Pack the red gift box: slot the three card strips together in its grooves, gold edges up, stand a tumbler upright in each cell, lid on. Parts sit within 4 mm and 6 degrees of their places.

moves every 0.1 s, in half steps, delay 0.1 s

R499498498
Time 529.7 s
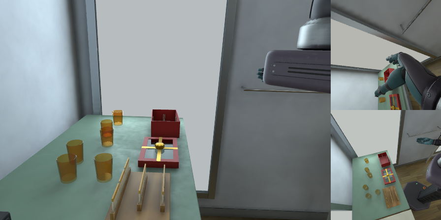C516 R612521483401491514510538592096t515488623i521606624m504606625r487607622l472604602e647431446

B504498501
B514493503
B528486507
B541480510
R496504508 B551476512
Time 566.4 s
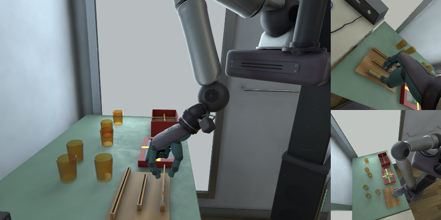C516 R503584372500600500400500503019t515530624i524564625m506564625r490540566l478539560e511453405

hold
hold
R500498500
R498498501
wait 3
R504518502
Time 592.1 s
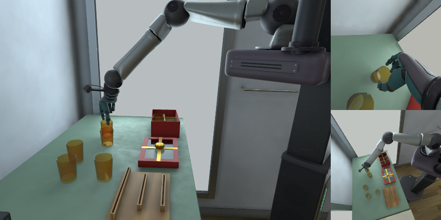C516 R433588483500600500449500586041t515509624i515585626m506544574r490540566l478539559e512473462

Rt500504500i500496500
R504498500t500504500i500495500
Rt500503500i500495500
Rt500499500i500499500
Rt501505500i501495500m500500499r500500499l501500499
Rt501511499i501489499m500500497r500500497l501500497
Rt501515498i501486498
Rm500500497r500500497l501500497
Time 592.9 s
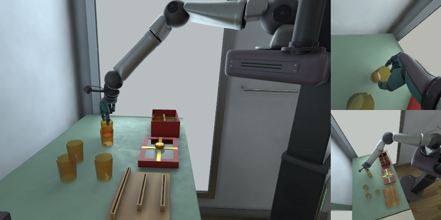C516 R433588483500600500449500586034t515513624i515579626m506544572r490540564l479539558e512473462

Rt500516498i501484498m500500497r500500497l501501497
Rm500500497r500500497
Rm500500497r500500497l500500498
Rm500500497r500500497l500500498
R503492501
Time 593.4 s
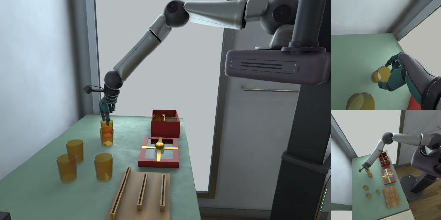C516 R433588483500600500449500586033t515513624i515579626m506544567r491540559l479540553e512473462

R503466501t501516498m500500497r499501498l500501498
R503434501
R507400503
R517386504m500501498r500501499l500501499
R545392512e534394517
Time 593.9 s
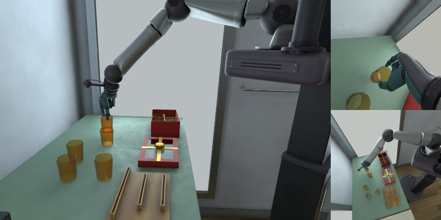C516 R433577484500600500449500586033t515513624i515579626m506544564r490541557l479541551e514461464

R576412523e544392517
R604440534501500497500r500502499
R619462539
R624482540
R626492539
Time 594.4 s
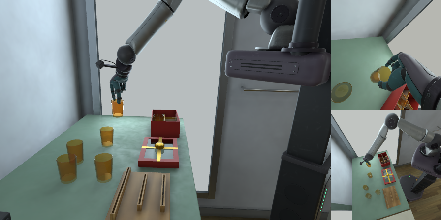C516 R453562490501600501449500586034t515513624i515579626m506545562r490543556l478541551e524440468

R627498541
R627498541
R627498541501500497500
R627498541
R626498539
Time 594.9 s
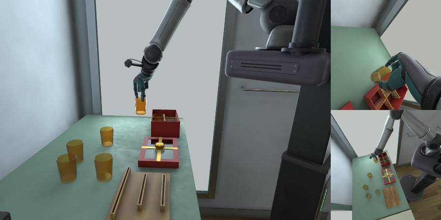C516 R477562498501600501449500586033t515513624i515579626m506545562r490543556l478541551e534431473

R627500541
R626502539e572486559
R620504538e575492559
R599508530e563500552
R574510524e545506538
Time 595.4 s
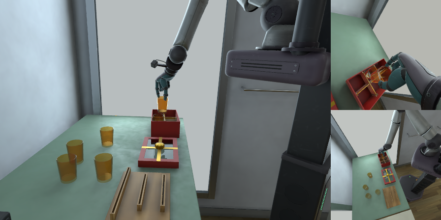C516 R503562507502600501449500586033t515513624i515579626m506545562r490543556l478541551e549427485

R543508513e525506522
Re511504510
hold
hold
R502520499502500499500
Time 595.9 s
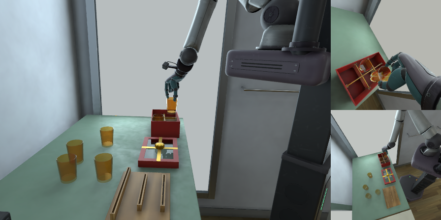C516 R510564509502600501449500586033t515513624i515579626m506545562r490543556l478541551e553428488

R501542502502500496500
R501566502
R501574502502500499500
R503574498
R504568500e493572535
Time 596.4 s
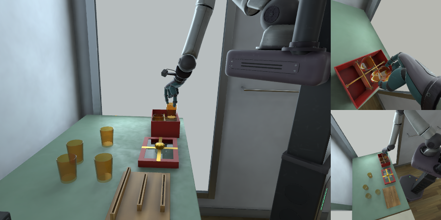C516 R510576510504600502449500586033t515513624i515579626m506545562r490543556l478541551e548440493

R502556499
R502544499
R502532499
R503524498
R502514499
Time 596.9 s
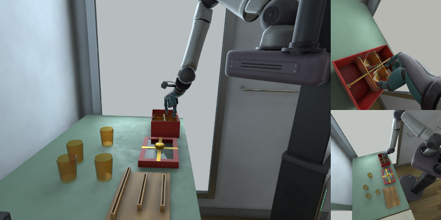C516 R510586509503600502449500586033t515513624i515579626m506545562r490543556l478541551e547450497

R503506501
hold
hold
Rt500512499i501489499
Rt500504500i500496500
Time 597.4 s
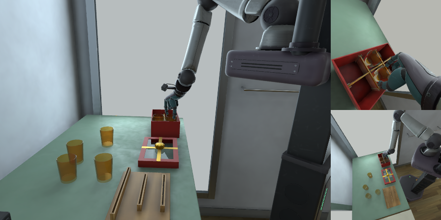C516 R510587510503600502449500586034t514513624i515579626m506545562r490543556l478541551e547451497

Rt500499500i500501500
Rt500497500i500503500
Rt500496500i500504500
hold
Rt500499500i500502500m500499503r500499502l500499501
R502494499t501495500i501507500m500499506r500497503l500498505
R498468497500498500500t501492500i501509500r500499505
R492440491m500500506r500499503
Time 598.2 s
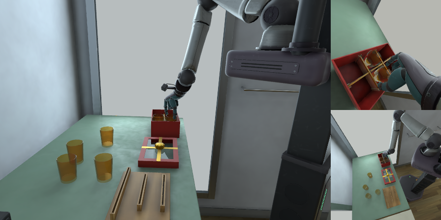C516 R510587510503600502449500586044t515507625i515587626m506544567r490541558l478540554e547450497

R466432472498496501500m500500506r500500502l501500502
R436444450498494501500r500500502
R409466434498494501500m500500503r500500502l500500502e444476445
R396484424498494501500r500500502l500500502
R392494421499494503500r500500502
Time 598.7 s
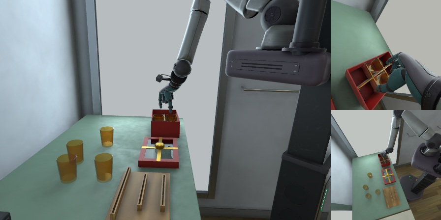C516 R499576501503600501446500584052t515501624i515592626m506544574r490541563l478539557e540440487

R392498421499492503500r500500502l501500502
R392498421r500500502
R392498421498494501500e438522439
R394500420498494501500r500499501e445524442
R392498421498494501500e450528446
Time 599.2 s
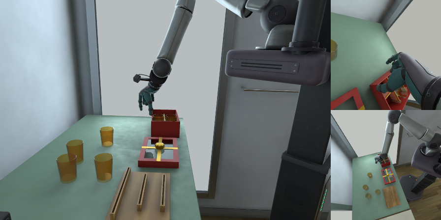C516 R475576485502600501443500582052t515501624i515592626m506544574r490541565l479539560e526444474

R392500421499494503500
R392502421499494503500
R395508422499492503500
R401516428
R417520439498494501500
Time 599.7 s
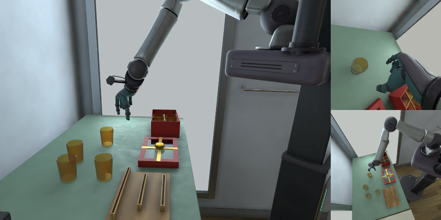C516 R451577468501600500439500579052t515501624i515592626m506544574r490540566l479539560e516452462

R439520455
R467512474
hold
R501500497501500502500
R503498501
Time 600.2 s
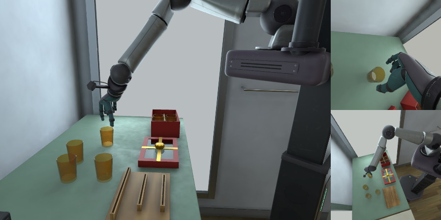C516 R441580460501600500437501578052t515501624i515592626m506544574r490540566l479539560e512458458

hold
R503500501t500505500i500497500
R504516502
R506532501i500497500
R506542501501498502500t500504500i500497500
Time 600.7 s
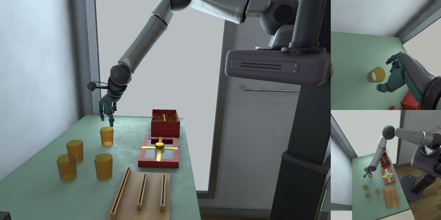C516 R441581461500600500437500578047t515505624i515590626m506544574r490540566l479539560e512460458

R506540501t500504500i500497500
R504526502t500504500i500497500
Rt500504500i500497500
Rt500504500i500497500
Ri500497500
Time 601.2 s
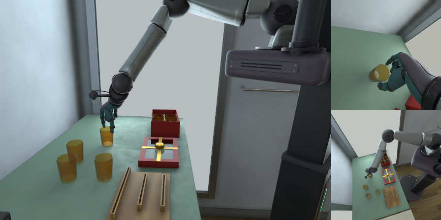C516 R441588461500600500436499577038t515511624i516585626m506544574r490540566l479539560e511465458

Rt500503500i500496500
Rt500503500
Rt500503500i500496500
Rt500499500i500496500
Rt500504500
Rt500510499i500492499m500500497r500500498l500500498
Rt501516498i501487498r500500497
Rt501514498m500500497r500500497l501500497
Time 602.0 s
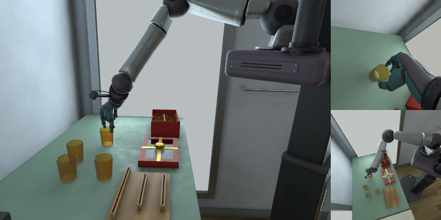C516 R441588461500600500436499577033t515514624i515580626m506544572r490540565l479539558e511465458

Rt501516498i501485498m500500497r500500497
R503492501m500500497r500500497l501500498
R503464501m500500497r500500497l500500498
R504430500500498500500m500500497r500500497l500500498
R509396504498496501500
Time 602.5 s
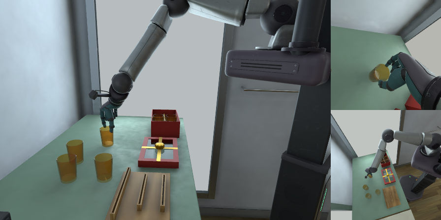C516 R441585461500600501436499577032t515515624i515579625m506544568r491540560l479539555e512461458

R520382509498494501500m500500497r500501498l500501498
R547392527498492501500
R577414544498492501500m500500497r499501498l500501498
R604446560500492500500
R617468566498494501500
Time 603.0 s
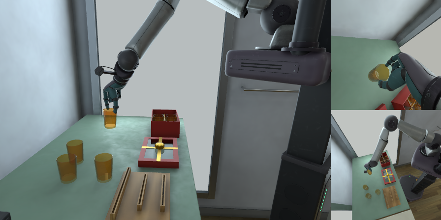C516 R452563467499600500432499574032t515515624i515579625m506544563r490541557l479541552e522439464

R620486567498494501500m500501499r500502499l500501499e565454558
R621494568498494501500e569466565
R621498568500494500500e572476570
R621498568500492500500e580478571
R620500567e584486575
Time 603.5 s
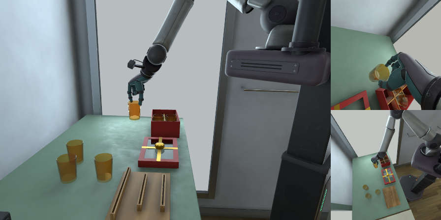C516 R477562482498600499429499570032t515515624i515579625m506545562r490542556l478542551e537431478

R616504564498494501500
R598508554498494501500
R573512542
R543508523
R520504509
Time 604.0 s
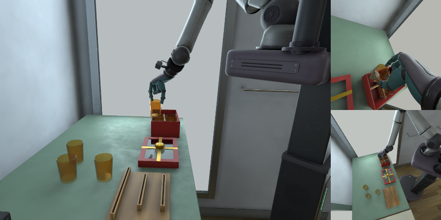C516 R495563492498600498426499568032t515515624i515579625m506545562r490542556l478542551e552432490

hold
hold
hold
R502520503
R502542503
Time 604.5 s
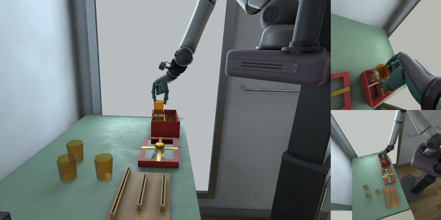C516 R496564493498600498426499568032t515515624i515579625m506545562r490542556l478542551e552432491

R502564503
R501572502t500516498i502485498
R503574501
R504570500500500500500
R503558498e492562521
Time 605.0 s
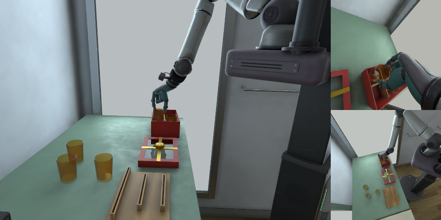C516 R496578494498600498426500568032t514515624i515579626m506545562r490543556l478542551e549447497

R502544499
R502532499
R502524499
hold
hold
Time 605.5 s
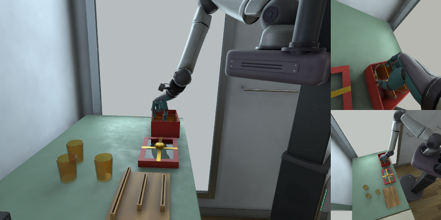C516 R496587494498600498426500568032t514515624i516579626m506545562r490543556l478542551e548455499

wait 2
R503500501t501508499i501492499
Rt499500500i500499500
Rt500498500i500502500
Rt500496500i500504500
Ri500504500
R502498499t500496500i500502500m500500501r500500501l500500501
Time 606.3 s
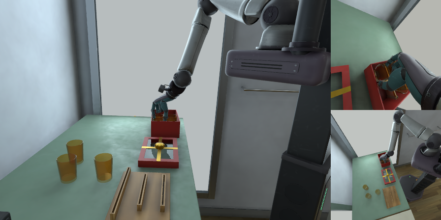C516 R496587494498600498426500568039t514511624i516584626m506545562r490543556l478542551e548455500

Rt501498500m500499505r500500503l500499504
Rm500498507r500499503l500499503
Rt501500500m500498508r500498507l501498505
Rm500500506l500500503
R501498497m500501504r500500504l500500503
Rr500500502l500500502
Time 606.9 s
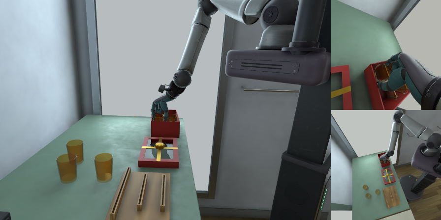C516 R496587494498600498426500568039t515509624i516584626m506543573r490541564l478540557e548455499

Rm500500502r500500502
Rm500500501
Rl501499501
hold
R504482502500498500500t500491500i499509500
R506454506500496500500
R493434493500490500500
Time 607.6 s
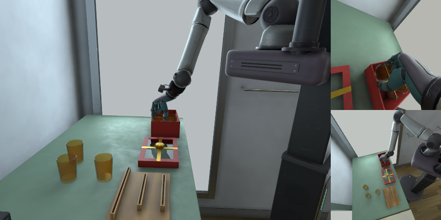C516 R496586494498600498426500567045t514506625i515588626m506544574r490540566l479539559e548452499

R465434467500482500500
R437452440502476499500
R418474422502472499500e443480451
R408490414502472499500e435496449
R406496410500472500500
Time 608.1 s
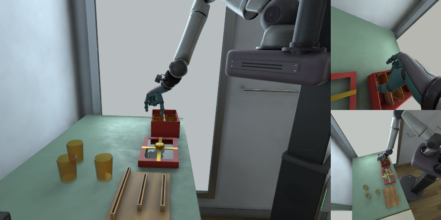C516 R486576484499600499417500556053t515501624i515593626m506544574r490540566l479539559e541444490

R405498408500474500500
R405498408500474500500
R405498408500474500500
R406498410501474502500
R406498410501472502500e443514427
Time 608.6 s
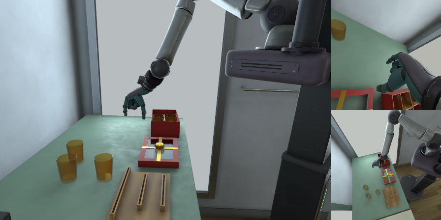C516 R465576465500600499408500538053t515501624i515593626m506544574r490540566l479539559e526445475

R406498410501472502500e445516423
R406498410500474500500e447516415
R406498410500474500500
R406498410500474500500
R407500412503472501500
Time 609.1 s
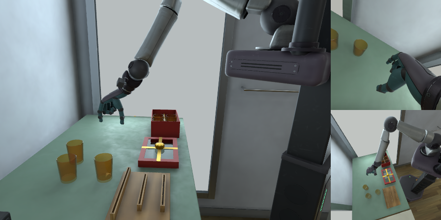C516 R444576446500600499402500519053t515501624i515593626m506544574r490540566l479539559e514449456

R407504412501472502500
R408512414501472502500
R419516423501476502500
R437518438501482502500
R459514457501488502500
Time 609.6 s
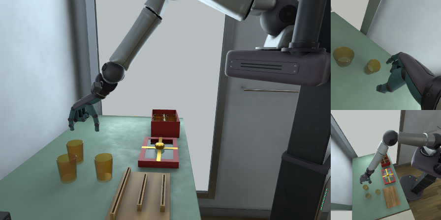C516 R425578428500600500400500499053t515501624i515593626m506544574r490540566l479539559e506458429

hold
hold
hold
hold
hold
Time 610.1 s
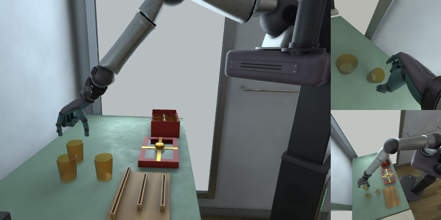C516 R421580424500600500400500496053t515501624i515593626m506544574r490540566l479539559e506461426

hold
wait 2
R506516501t500504500i500496500
R508532502
R509544504t500504500i500496500
R508540505500500500500t500504500i500496500
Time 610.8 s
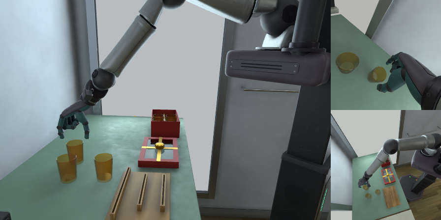C516 R421584424500600500400500496047t515504624i515589626m506544574r490540566l479539559e505464428

R506526501t500504500i500496500
Rt500504500i500496500
R503500501t500504500i500496500
R503498501t500504500i500496500
Rt500504500i500496500
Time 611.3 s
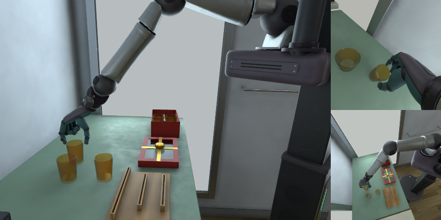C516 R421588425500600500400500496038t515510624i515583626m506544574r490540566l479539559e505467429

Rt500503500i500495500
Rt500503500i500495500
Rt501501500i501498500
Rt501507499i501493499m500500498r500500498l500500499
Rt501513499i501488499m500500497r500500497l500500497
Rt500514498i501487498m500500497l501500497
Rt500516498i501485498m500500497r500500497
Ri501484498m500500497r500500497l501501498
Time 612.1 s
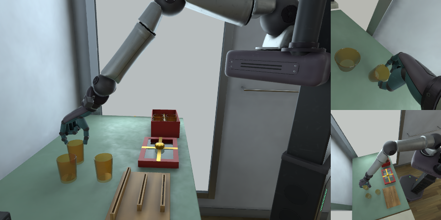C516 R421588425500600500400500496033t515513624i515579625m506544571r490540563l479539556e505467429

R503492501500498500500m500500497l500500498
R503464501500496500500t501515498m500500497r500500497l500500498
R506428501500490500500m500500497l500500498
R510394505500484500500m500500497r500501497l500501498
R523380514500480500500e526398526
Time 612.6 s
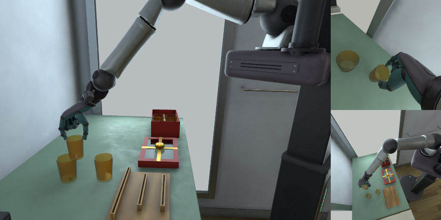C516 R422579425500600500400500491033t515513624i514579625m506544566r491540559l479540553e506459430

R548392536499476498500m500501497l500501498
R575416557497474499500r499501498
R598448573497472499500
R608470581497472499500
R611484584499472498500r500502499l500501500
